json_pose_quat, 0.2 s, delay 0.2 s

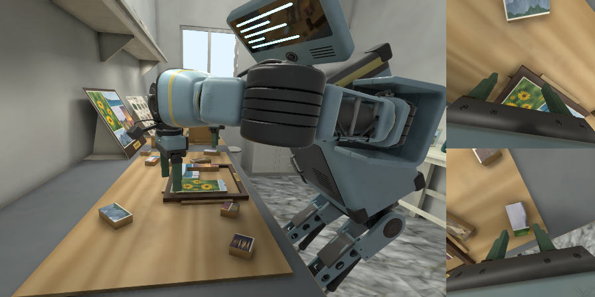R 382 -317 62, 0 0 -100, -28 -96 0, 51. L 546 139 75, -1 0 -100, 39 -92 -1, 92. Base. Camera 488 651 291, -15 -96 -25, -99 14 4
{"right": {"position": [0.382, -0.317, 0.062], "rotation": [0.002, -0.990, 0.142, 0.001], "gripper": 0.051}, "left": {"position": [0.546, 0.139, 0.075], "rotation": [0.003, -0.980, -0.197, 0.005], "gripper": 0.092}, "base": [0.000, 0.000, 0.000]}

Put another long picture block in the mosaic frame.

{"left": {"position": [0.637, 0.190, 0.067], "rotation": [0.001, -0.937, -0.349, 0.000]}}
